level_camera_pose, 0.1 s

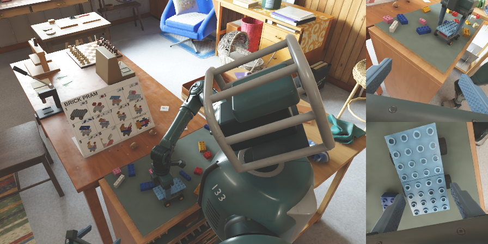R -91 978 738, 0 100 0, 49 0 -87, 74. L -281 906 493, 36 45 82, 91 0 -41, 110. Base. Camera 1055, -1 64 77, 100 1 0
R477744434500600500549500413074 L430727373536545582591500459110 B500500500

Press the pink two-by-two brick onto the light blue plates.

R477740435500600500549500413074
